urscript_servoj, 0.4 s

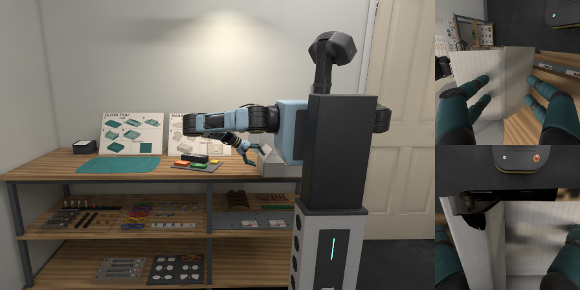R joints 90 29 -115 99 86 -65 -21, 443 -94 -3, 1 0 -100, -3 100 0, 112, tips 19 -95 113, 19 95 113, -19 95 113, -19 -94 113. L joints 69 70 -90 106 132 -49 -79, 435 153 90, 3 -80 -60, -2 60 -80, 59, tips 18 38 131, 19 -37 131, -19 -36 131, -19 38 131. Torso joints 688. Base. Camera -952 429 514, 97 -4 -25, -4 -100 1
servoj([1.5788, 0.5061, -2.0106, 1.7207, 1.5045, -1.1324, -0.3689]) # right
rq_move(0) # right
set_thumb([0.019, -0.095, 0.113]) # right
set_index([0.019, 0.095, 0.113]) # right
set_middle([-0.019, 0.095, 0.113]) # right
set_ring([-0.019, -0.094, 0.113]) # right
servoj([1.2065, 1.2188, -1.5630, 1.8472, 2.3124, -0.8520, -1.3835]) # left
rq_move(120) # left
set_thumb([0.018, 0.038, 0.131]) # left
set_index([0.019, -0.037, 0.131]) # left
set_middle([-0.019, -0.036, 0.131]) # left
set_ring([-0.019, 0.038, 0.131]) # left
set_torso([0.688])
set_base([0.000, 0.000, 0.0000])

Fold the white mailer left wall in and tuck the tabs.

servoj([1.5619, 0.5025, -2.0194, 1.7058, 1.4989, -1.1205, -0.3762]) # right
set_index([0.019, 0.094, 0.113]) # right
set_ring([-0.019, -0.095, 0.112]) # right
servoj([1.3992, 1.1037, -1.6912, 1.9347, 1.9694, -0.8486, -0.9610]) # left
rq_move(119) # left
set_middle([-0.019, -0.039, 0.132]) # left
set_ring([-0.019, 0.037, 0.131]) # left
set_torso([0.686])
set_base([0.000, 0.000, -0.0001])
